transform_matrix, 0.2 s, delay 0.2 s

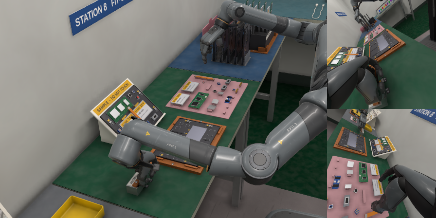R 546 -308 146, 0 0 -100, 68 74 0, 39, tips 17 8 124, 27 84 125, 6 44 75, -13 40 67. L 580 384 28, 1 -1 -100, -4 100 -1, 5, tips 17 -31 107, 25 -61 109, 6 -44 75, -13 -40 66. Base. Camera 184 1219 869, 31 -79 -53, -94 -34 -5
right matrix: -0.738 0.675 0.004 0.546 0.675 0.738 -0.001 -0.308 -0.004 0.002 -1.000 0.146; gripper: 0.039; thumb: 0.017 0.008 0.124; index: 0.027 0.084 0.125; middle: 0.006 0.044 0.075; ring: -0.013 0.040 0.067
left matrix: -0.999 -0.042 0.006 0.580 -0.043 0.999 -0.013 0.384 -0.005 -0.013 -1.000 0.028; gripper: 0.005; thumb: 0.017 -0.031 0.107; index: 0.025 -0.061 0.109; middle: 0.006 -0.044 0.075; ring: -0.013 -0.040 0.066
base: 0.000 0.000 0.000

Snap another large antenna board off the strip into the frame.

right thumb: 0.017 0.008 0.123; index: 0.027 0.085 0.125
left matrix: -0.999 -0.043 0.006 0.580 -0.043 0.999 -0.013 0.384 -0.005 -0.013 -1.000 0.028; gripper: 0.000; thumb: 0.017 -0.035 0.108; index: 0.024 -0.052 0.109; middle: 0.006 -0.043 0.074
